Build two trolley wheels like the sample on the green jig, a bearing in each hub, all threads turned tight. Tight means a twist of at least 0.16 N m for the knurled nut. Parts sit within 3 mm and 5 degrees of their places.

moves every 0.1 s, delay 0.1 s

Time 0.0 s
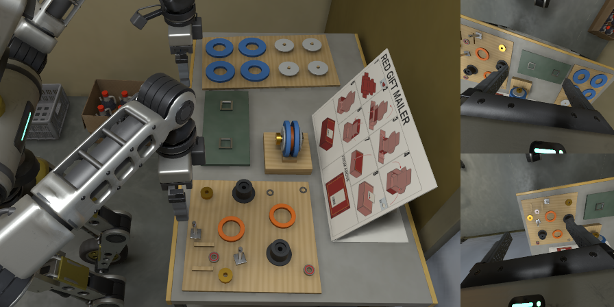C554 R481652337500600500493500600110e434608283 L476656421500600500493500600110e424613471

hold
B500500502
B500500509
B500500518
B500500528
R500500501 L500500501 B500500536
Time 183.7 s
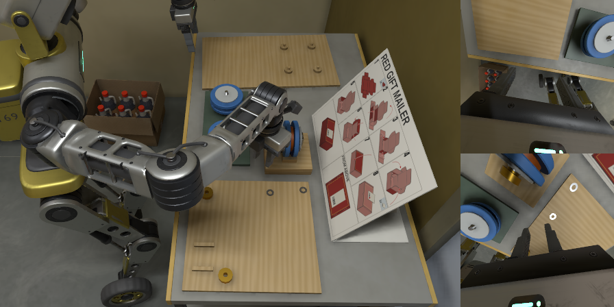C554 R523706389500600500573500432031e480640333 L472696501512599499492500400083e408644544

R510520483500517500500 L485499539501515506500
R508523486500517500500 L487505534502514505500
R506525490500518500500 L492510522502510504500
R504526493500517500500 L497511510501507503500
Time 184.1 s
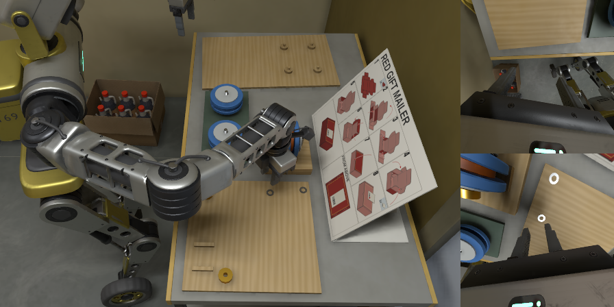C554 R528714382500600500553500415031e479644331 L466695517503600499471500404083e399647547

R503522496500513500500 L499508503
R501515499500509499500
R499507500500505499500 L500500500
R500502500
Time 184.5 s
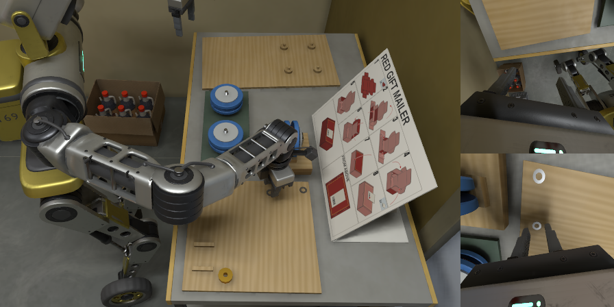C554 R529724380500600500535500406031e480648331 L465698520500600500465500406083e398648547

hold
hold
R500502501
R500504501
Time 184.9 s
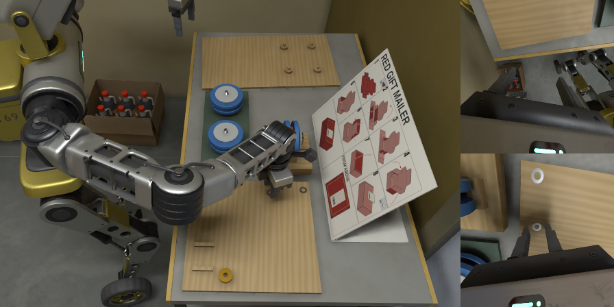C554 R529724380500600500533500406031e480648331 L465698520500600500465500406083e398648547

R500508501
R499510500e502501503
R499509500
R500505500500500500500
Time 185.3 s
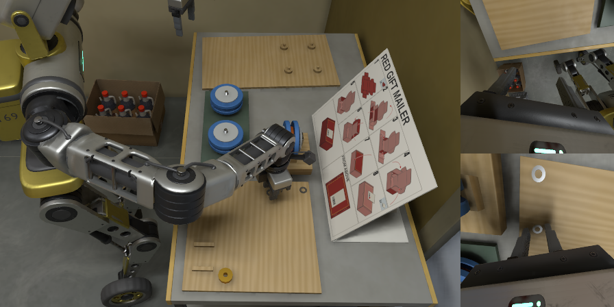C554 R529728380500600500533500406031e480649332 L465698520500600500465500406083e398648547

hold
hold
R501501500500500500484
hold
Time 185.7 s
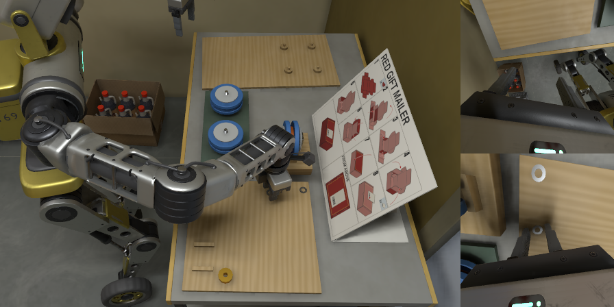C554 R529728380500600500533500406028e481649332 L465698520500600500465500406083e398647547

hold
hold
R500501500500500500495
L500500500
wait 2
R500495500
R499488501
R495476506
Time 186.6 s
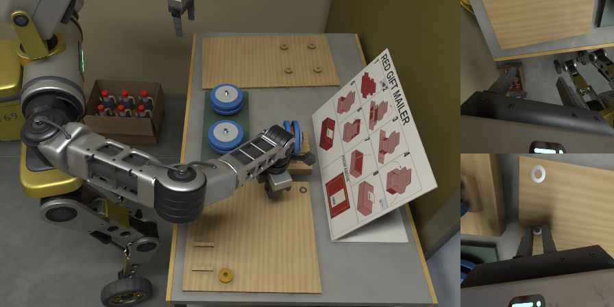C554 R529728380500600500533500406018e481649332 L465698520500600500465500406083e398648547

R488468513
R480468523
R473474532
R468481538
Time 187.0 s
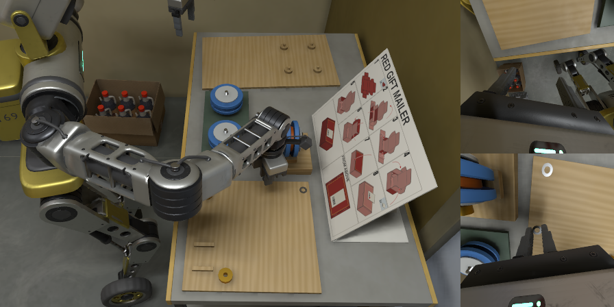C554 R524716386501600500533500406018e480643331 L465698520500600500465500406083e398648547

R466486539e505487516
R466489539e506487519 Le500497499
R468490537
R472492533
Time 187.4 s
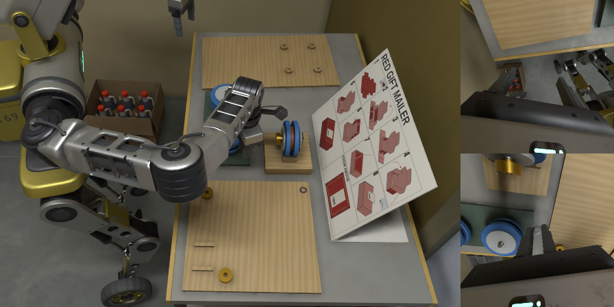C554 R510709402501600500533500406018e481638338 L465698520500600500465500406083e398647547

R476493528
R481495522
R486496517
R489497513
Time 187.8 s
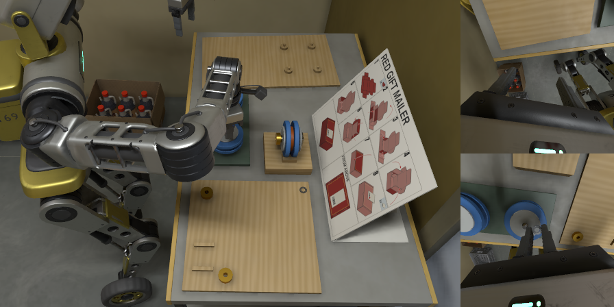C554 R499706414500600500533500406018e484635346 L465698520500600500465500406083e398647547

R492498509
R495499505
R498499503
hold
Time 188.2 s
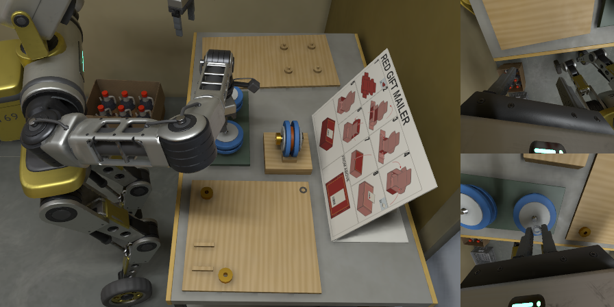C554 R495705418500600500533500406018e484634349 L465698520500600500465500406083e398647547

hold
hold
R502501501
R505502502
R508505503
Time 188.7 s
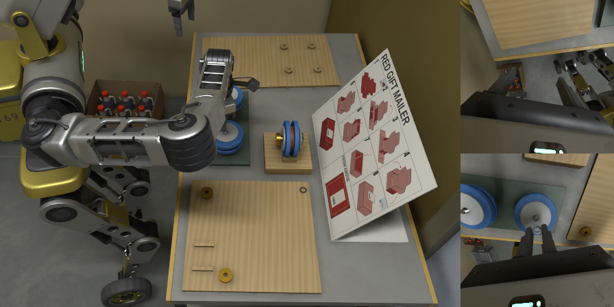C554 R496705419500600500533500406018e484634349 L465698520500600500465500406083e398647547

R508508503
R506509502
R502507501500499500500
R500506500500493500500
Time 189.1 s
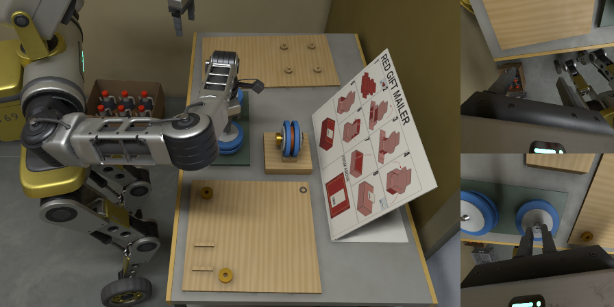C554 R499708420500600500533500406018e485636351 L465698520500600500465500406083e398647547

R500506499500487500500
R500506499500484500500
R500506500500483500500
R500506500500484500500
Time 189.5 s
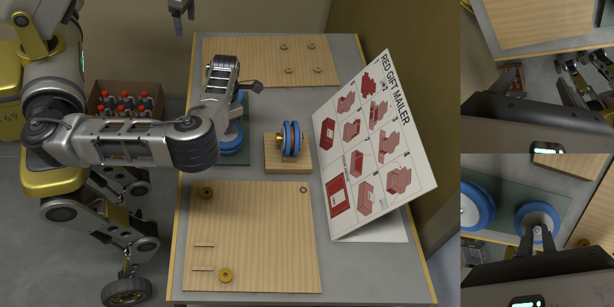C554 R499710420500600500548500412018e486638351 L465698520500600500465500406083e398647547

R500505500500487500500e500499501
R500503500500493500500e500498501
hold
hold
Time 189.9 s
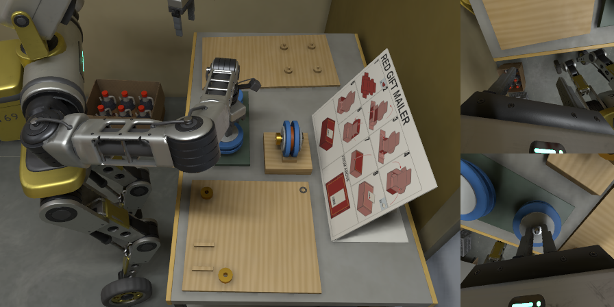C554 R499712420500600500563500423018e486638352 L465698520500600500465500406083e398647547

R500501500500500500500
R500501500500500500515
hold
hold
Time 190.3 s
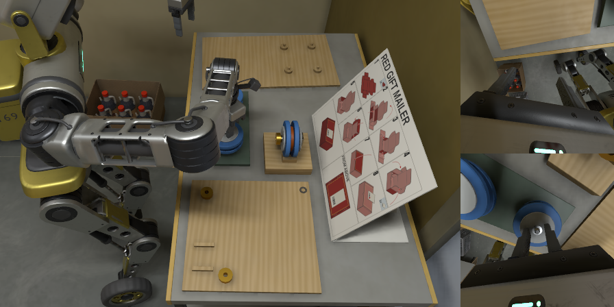C554 R499712420500600500563500423033e486639352 L465698520500600500465500406083e398647547

hold
R500500500
R500495500
R501488498500500500497
R505480491500498500500
R510477480500497500500
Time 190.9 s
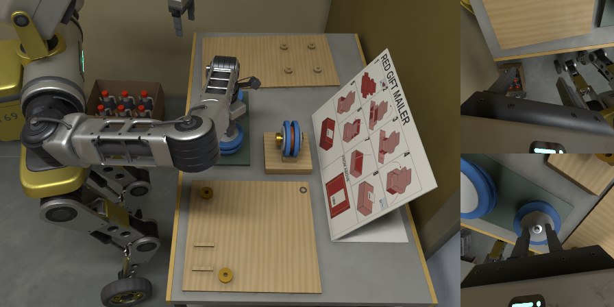C554 R499710420500600500563500423030e486638351 L465698520500600500465500406083e398647547

R517484468500496500500
R524495460500495500500
R533504461500495500500
R539509466500495500500
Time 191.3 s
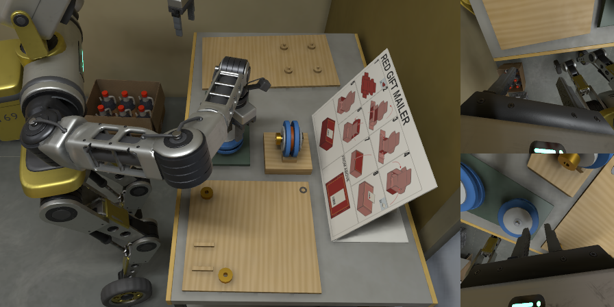C554 R506704408500600500568500427030e482636340 L465698520500600500465500406083e398647547

R542513471500494500500
R544515475500494500500
R545515478500495500500
R545515480500495499500
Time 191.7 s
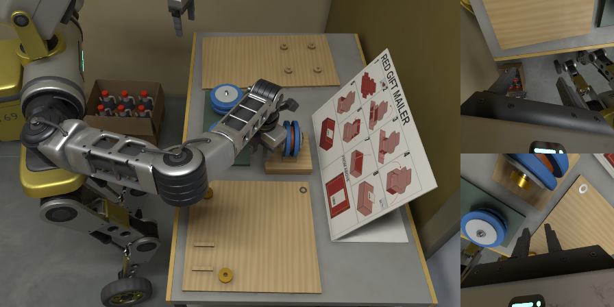C554 R523709394499600501574501432030e482642337 L465698520500600500465500406083e398647547

R543517482500495499500
R541518483499495499500
R536520485499495499500
R531521488500496499500
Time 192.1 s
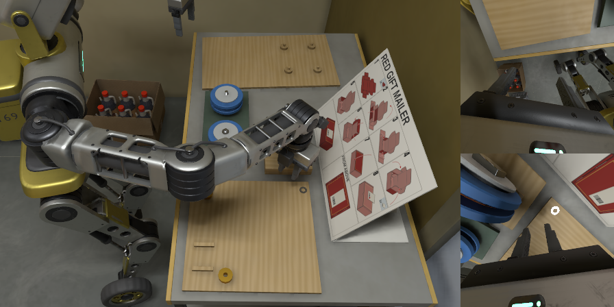C554 R542716386499600500578501438030e485648344 L465698520500600500465500406083e398647547

R520519492500497499500
R510514497
R503507500500499500500
hold
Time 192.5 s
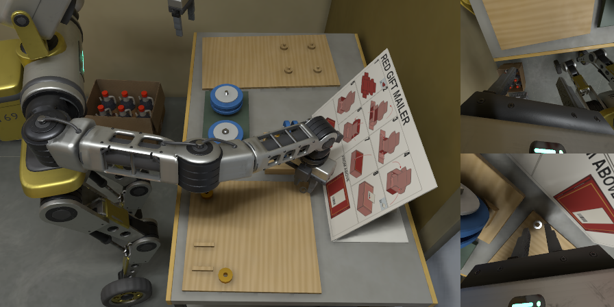C554 R551724382500600500581500441030e487654351 L465698520500600500465500406083e398647547

hold
R500500501
hold
R500502501
R500505500
